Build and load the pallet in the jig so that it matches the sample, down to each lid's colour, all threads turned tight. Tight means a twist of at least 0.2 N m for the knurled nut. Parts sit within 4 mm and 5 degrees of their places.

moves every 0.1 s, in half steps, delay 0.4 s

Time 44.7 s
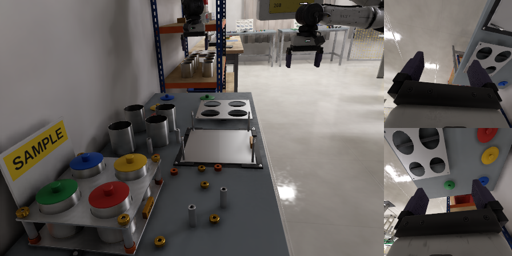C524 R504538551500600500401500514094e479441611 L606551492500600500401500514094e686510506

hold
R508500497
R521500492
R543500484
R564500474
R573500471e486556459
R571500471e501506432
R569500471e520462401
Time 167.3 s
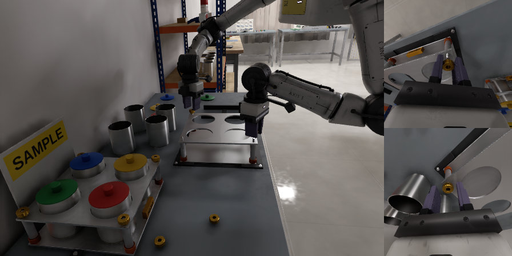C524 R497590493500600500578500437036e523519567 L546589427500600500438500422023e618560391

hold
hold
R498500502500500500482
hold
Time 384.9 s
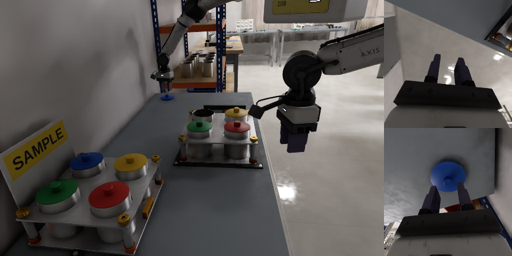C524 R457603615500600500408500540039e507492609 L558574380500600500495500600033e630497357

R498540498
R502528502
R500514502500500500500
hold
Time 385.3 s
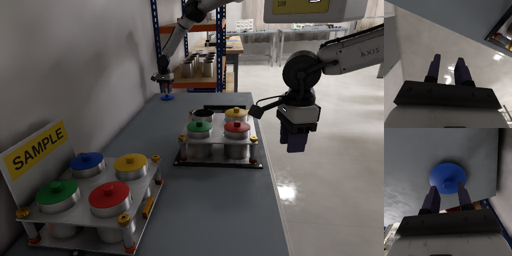C524 R457607615500600500408500540039e506496608 L558574380500600500495500600033e630497357

hold
hold
R500500500500500500474
hold
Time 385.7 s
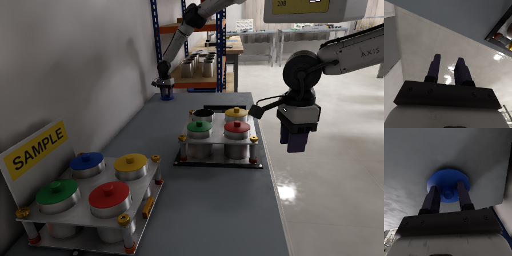C524 R457613615500600500408500540039e506502605 L558574380500600500495500600033e630497357

hold
hold
hold
hold
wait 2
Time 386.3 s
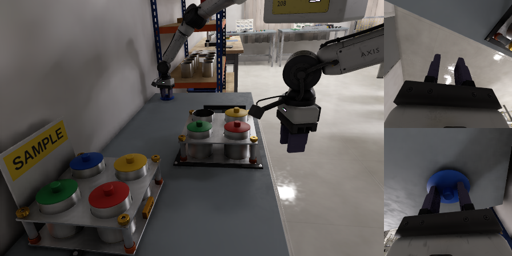C524 R457613615500600500408500540035e506503605 L558574380500600500495500600033e630497357

R500496500
R500486500
R500472500
R501448492
R506426479
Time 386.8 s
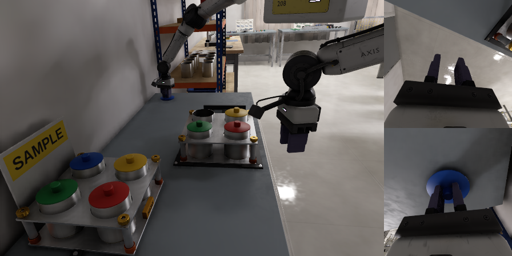C524 R457613615500600500408500540021e506503605 L558574380500600500495500600033e630497357

R519422448
R532430414
R543454387
R546472375
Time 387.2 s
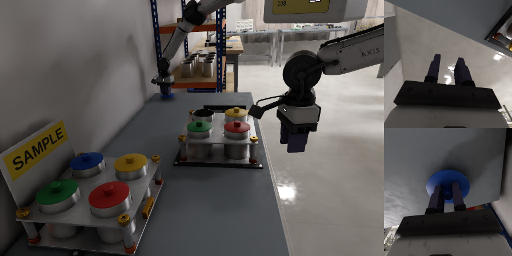C524 R457607614500600500408500540021e506496607 L558574380500600500495500600033e630497357

R547482371
R545482371
R545482371
R547484371
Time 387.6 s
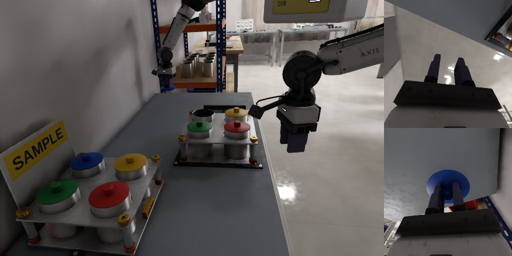C524 R463593599500600500408500540021e507480612 L558574380500600500495500600033e630497357

R547484371
R545482371
R545482371
R545482371
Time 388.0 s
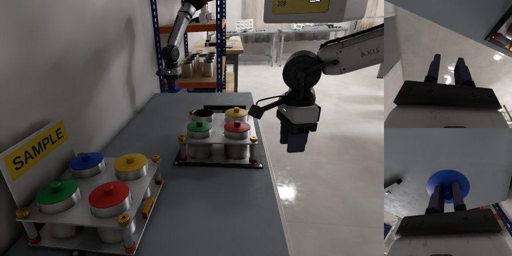C524 R474589569500600500408500540021e506481611 L558574380500600500495500600033e630497357

R547484371e473570448
R548484373
R546482373
R548482373
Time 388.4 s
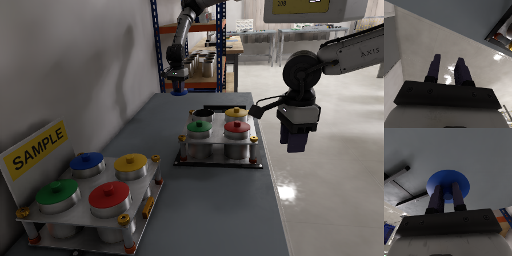C524 R482586546500600500408500540021e504489607 L558574380500600500495500600033e630497357

R545482371
R546484373
R546484375
R544484381e486554385
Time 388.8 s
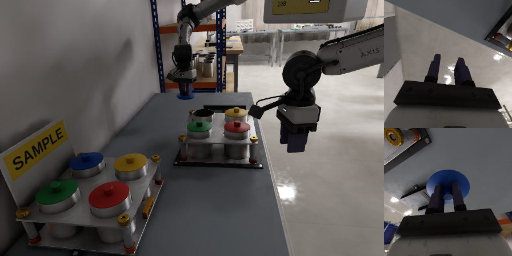C524 R493582516500600500408500540021e497509590 L558574380500600500495500600033e630497357

R538488398
R526496421
R517510454
R508518479
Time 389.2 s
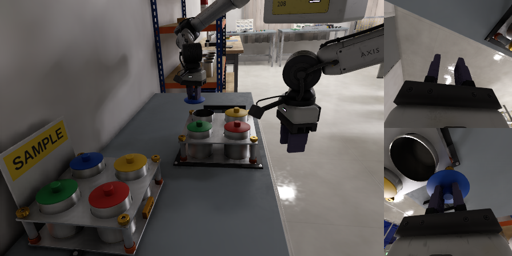C524 R502578490500600500408500540021e493523568 L558574380500600500495500600033e630497357

R502516496
hold
hold
hold
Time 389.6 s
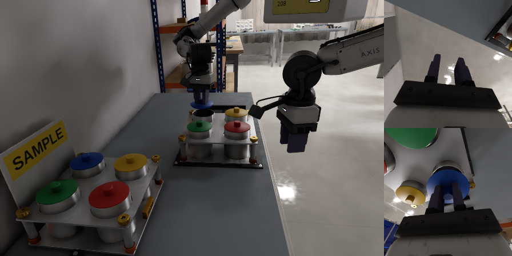C524 R507578475500600500408500540021e494528556 L558574380500600500495500600033e630497357

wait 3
R500508504
R503514508
R503518512
R503518512
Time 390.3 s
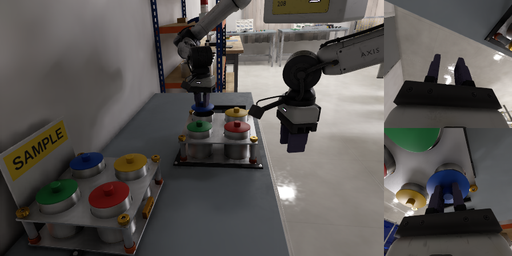C524 R507580475500600500408500540021e494529556 L558574380500600500495500600033e630497357

R501520508
R500518502
R500516500
R502514500
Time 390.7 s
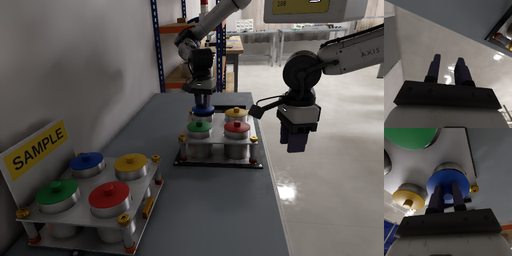C524 R508583477500600500408500540021e495529558 L558574380500600500495500600033e630497357

R502510500
R500504500500500500513
hold
hold
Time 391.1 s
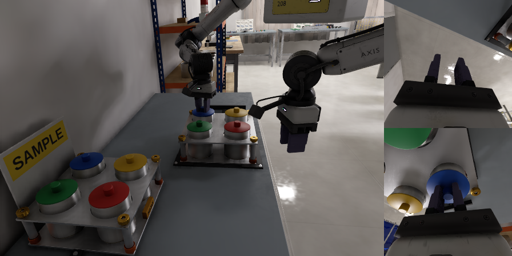C524 R508586477500600500408500540021e496530558 L558574380500600500495500600033e630497357

hold
hold
hold
hold
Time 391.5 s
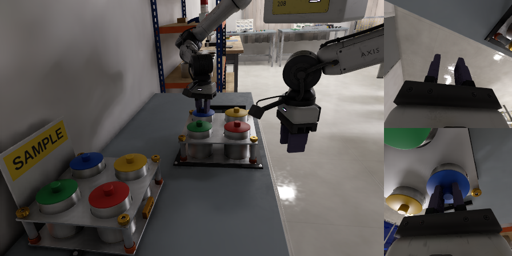C524 R508587477500600500408500540024e496531558 L558574380500600500495500600033e630497357

hold
R500490500
R500474500
R500450500
R504430502
R521410508
R544402516
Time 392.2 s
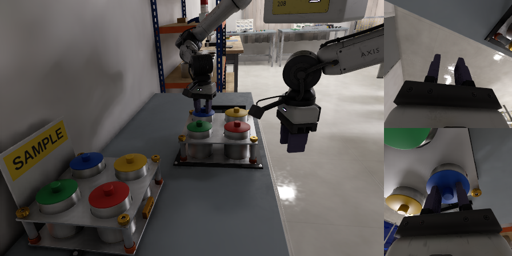C524 R508586477500600500408500540034e496531558 L558574380500600500495500600033e630497357

R569414525
R588436531
R590462533e501502490
R579478530e493492487
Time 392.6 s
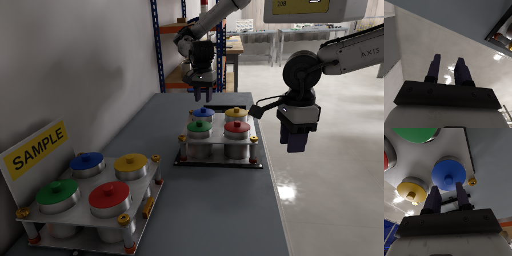C524 R511570479500600500408500540034e492526558 L557574380500600500495500600033e630497357

R554488521e488488485
R533496513e493492487
R517500506
hold
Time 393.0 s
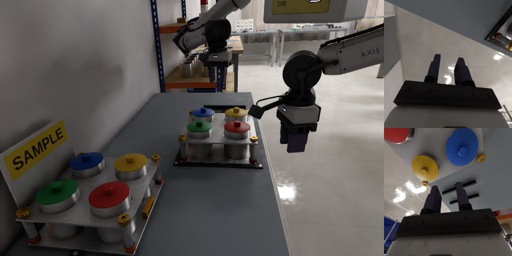C524 R526559484500600500408500540034e493526558 L558574380500600500495500600033e630497357

R502500500500500500500
hold
hold
hold
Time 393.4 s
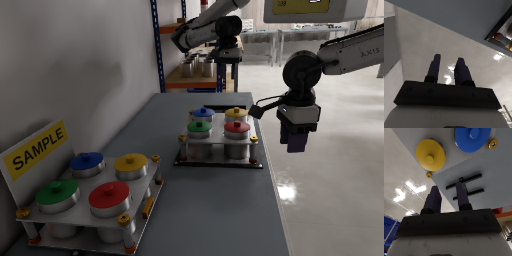C524 R534557487500600500408500540034e491524556 L558574380500600500495500600033e630497357

hold
hold
hold
hold
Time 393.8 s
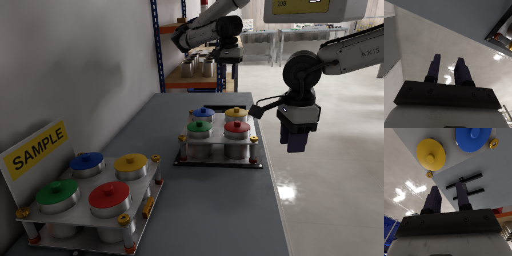C524 R534557487500600500408500540034e491524555 L558574380500600500495500600033e630497357

hold
hold
hold
hold
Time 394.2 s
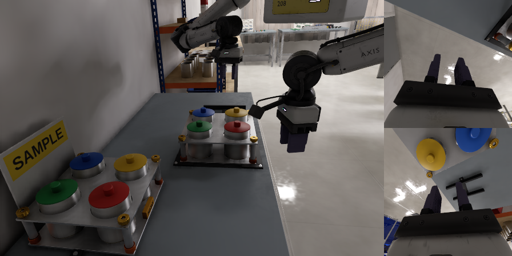C524 R534557487500600500408500540034e491524555 L558574380500600500495500600033e630497357

hold
hold
hold
hold
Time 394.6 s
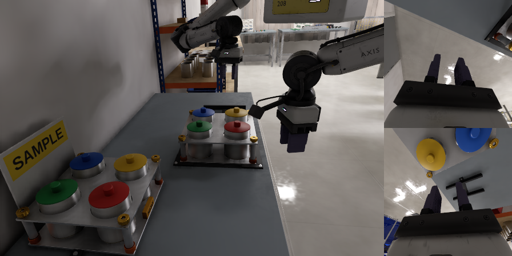C524 R534557487500600500408500540034e491525555 L558574380500600500495500600033e630497357

done
